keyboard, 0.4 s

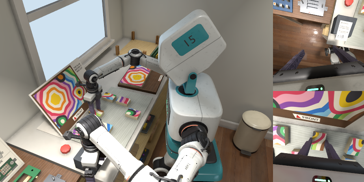R -241 910 976, 0 100 1, 36 0 93, 55. L -142 752 467, 0 100 0, 7 0 100, 128. Base. Camera 1805, 0 61 79, 100 -1 0

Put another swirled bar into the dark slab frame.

R> d9 r34 w10 x10
